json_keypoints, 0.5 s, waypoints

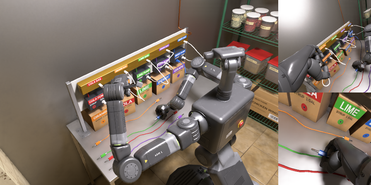R 391 45 0, 2 24 -97, 99 -11 0, 4, tips 18 32 107, 18 58 108, 6 44 70, -10 40 62, -21 39 55. L 335 316 456, 21 -42 -88, -78 47 -41, 18, tips 17 -24 106, 17 -70 108, 6 -43 74, -10 -40 66, -22 -39 59. Base. Camera -347 760 1103, 61 -46 -64, -64 -77 -6
{"right": {"points": [388.4, 15.3, 115.8, 379.6, 45.9, -0.4, 403.1, 43.4, -0.5], "thumb": [17.7, 32.4, 106.6], "index": [18.2, 58.4, 108.0], "middle": [6.5, 43.7, 69.9], "ring": [-9.8, 40.1, 61.5], "little": [-20.9, 39.5, 55.5]}, "left": {"points": [309.9, 367.2, 561.9, 319.7, 325.3, 448.3, 349.4, 307.6, 463.7], "thumb": [16.9, -24.1, 106.0], "index": [17.0, -70.5, 107.7], "middle": [5.7, -43.3, 74.3], "ring": [-9.9, -40.1, 66.2], "little": [-21.7, -39.4, 59.4]}, "base": [0.0, 0.0, 0.000]}

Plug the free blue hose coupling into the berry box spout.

{"right": {"points": [387.5, 15.3, 109.4, 380.5, 45.7, -6.9, 400.3, 43.6, -7.0], "thumb": [17.7, 37.6, 104.2], "index": [19.5, 51.6, 104.8], "middle": [6.5, 43.7, 65.0], "ring": [-9.8, 41.1, 57.1], "little": [-21.0, 40.3, 52.2]}, "left": {"points": [309.2, 367.1, 562.1, 319.0, 325.3, 448.4, 348.8, 307.4, 463.9], "thumb": [16.2, -23.5, 106.0], "index": [16.8, -70.3, 107.8], "middle": [5.7, -43.2, 73.6], "ring": [-10.0, -40.1, 65.9], "little": [-21.5, -39.5, 59.5]}, "base": [0.0, -0.2, 0.000]}
